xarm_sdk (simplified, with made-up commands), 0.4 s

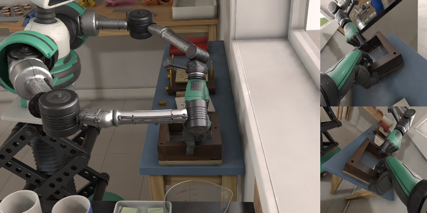R 532 -318 900, -5 12 -99, 3 99 12, 11, tips 17 28 108, 18 62 109, 7 45 63, -10 43 55, -22 42 51. L 534 -163 897, -6 -11 -99, 2 99 -11, 10, tips 18 -28 108, 18 -62 109, 6 -45 63, -10 -43 56, -22 -42 51. Base. Camera 552 -1283 1552, -9 88 -47, 100 7 -7
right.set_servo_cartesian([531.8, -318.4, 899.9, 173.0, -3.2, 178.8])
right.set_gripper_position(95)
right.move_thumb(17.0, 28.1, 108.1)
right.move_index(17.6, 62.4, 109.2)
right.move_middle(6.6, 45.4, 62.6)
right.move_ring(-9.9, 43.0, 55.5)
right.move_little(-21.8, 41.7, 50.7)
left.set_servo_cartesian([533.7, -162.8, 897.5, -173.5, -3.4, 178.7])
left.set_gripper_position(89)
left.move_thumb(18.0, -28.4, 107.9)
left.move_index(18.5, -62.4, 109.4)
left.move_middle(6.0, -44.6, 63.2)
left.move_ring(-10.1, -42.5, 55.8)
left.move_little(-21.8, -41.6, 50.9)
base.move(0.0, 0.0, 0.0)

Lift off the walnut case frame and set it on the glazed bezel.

right.set_servo_cartesian([531.1, -317.0, 895.8, 172.7, -3.1, 179.0])
right.set_gripper_position(0)
right.move_thumb(17.0, 35.1, 105.2)
right.move_index(18.6, 55.3, 106.1)
right.move_middle(6.6, 44.6, 63.1)
right.move_ring(-10.1, 42.8, 55.6)
right.move_little(-21.3, 41.3, 51.1)
left.set_servo_cartesian([534.0, -163.2, 893.7, -173.1, -3.0, 178.6])
left.set_gripper_position(0)
left.move_thumb(18.0, -35.5, 104.8)
left.move_index(19.5, -55.5, 106.4)
left.move_middle(6.0, -44.1, 63.6)
left.move_ring(-10.6, -42.1, 56.2)
left.move_little(-21.4, -41.5, 50.9)
